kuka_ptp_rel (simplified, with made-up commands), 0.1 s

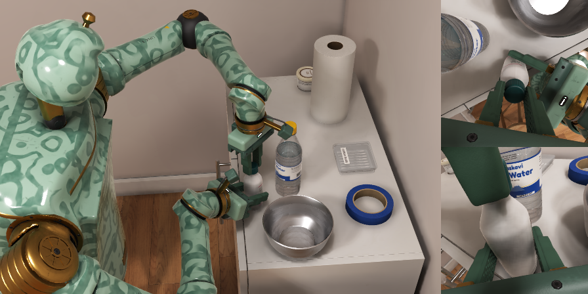R joints 55 5 -86 101 6 -70 -96, 465 171 842, 71 58 -41, 64 -77 2, 44. L joints 105 43 -93 114 -122 106 -5, 457 168 937, 1 0 -100, -68 -74 0, 26. Torso joints 262. Camera 396 -792 1870, -1 74 -67, 100 -4 -5

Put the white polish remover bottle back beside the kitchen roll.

R: GRIP(68.4)
L: PTP_REL {A1 0.06, A2 -0.08, A3 0.00, A4 -0.16, A5 0.11, A6 0.15, A7 -0.01}
L: GRIP(0.5)
